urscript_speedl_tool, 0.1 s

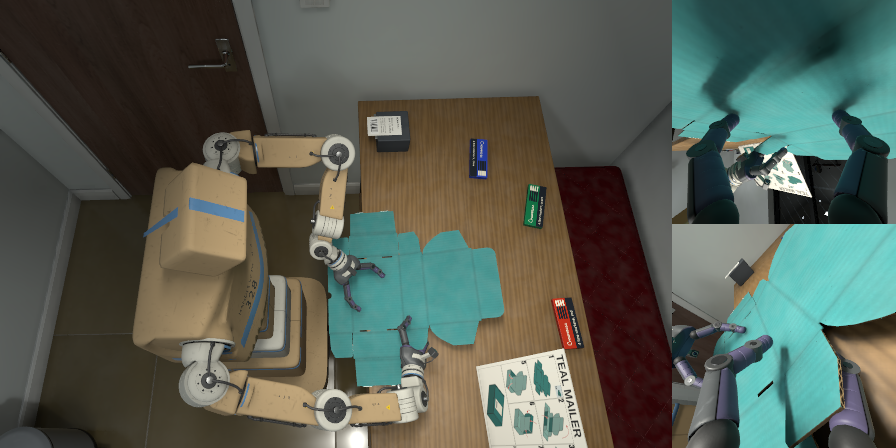R 191 1460 304, 12 36 92, 72 61 -33, 32, tips 0 -21 146, 0 28 148. L 64 1483 408, 60 70 -39, 59 -5 81, 111, tips 0 65 146, 0 -62 147. Base. Camera 1501, -2 92 39, 100 3 0

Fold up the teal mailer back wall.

speedl(in_tool([0.003, -0.006, -0.002, 0.00, -0.05, -0.19]), a=5) # right
rq_move(255) # right
set_thumb([0.000, 0.082, -0.037]) # right
set_index([0.000, -0.119, -0.070]) # right
speedl(in_tool([0.007, 0.004, 0.004, 0.11, -0.11, -0.10]), a=5) # left
rq_move(62) # left
set_thumb([0.000, 0.000, 0.000]) # left
set_index([0.000, 0.000, 0.000]) # left
set_base([0.000, 0.000, 0.00])
